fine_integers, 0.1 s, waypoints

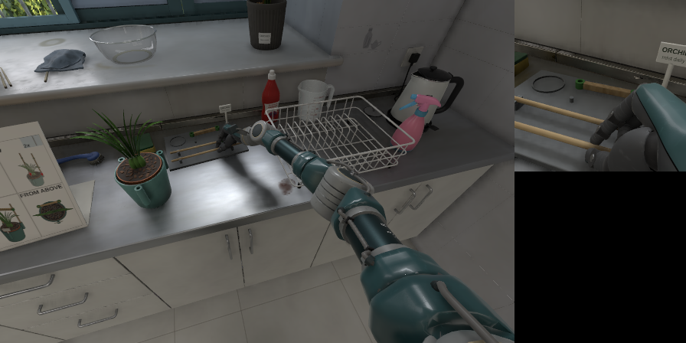R 789 -51 35, 13 59 -79, 96 12 24, 0, tips 15 37 124, 16 56 126, 6 44 66, -10 41 60, -21 41 54. Base. Head -15 46. Camera 133 -24 579, 67 -18 -72, -26 -97 0
78948,-5053,3543,-17293,-21102,-8236,0,1486,3727,12448,1624,5563,12607,616,4376,6647,-983,4104,5955,-2127,4059,5366,0,0,0,-2601,8064

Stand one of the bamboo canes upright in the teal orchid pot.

78950,-5078,4791,-17184,-21195,-8376,0,1556,4424,12259,1735,4821,12376,610,4367,6685,-979,4069,5955,-2055,4018,5423,2,19,3,-2601,8064
